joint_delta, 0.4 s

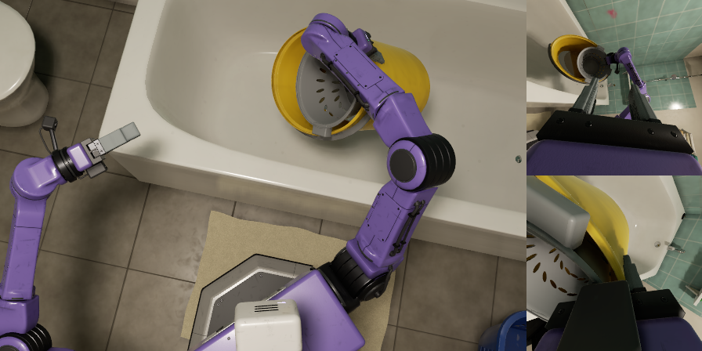R joints 159 32 -3 89 -35 -105 52, 449 -559 629, -27 -59 -76, -14 -76 64, 33. L joints 91 39 106 83 144 60 -13, 555 -7 759, -5 -100 -6, -35 -4 94, 55. Torso joints 377. Camera 168 -53 1715, 17 -13 -98, -55 -84 1

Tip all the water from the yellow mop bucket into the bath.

R483591428526368580523467 L499503501503501500499500
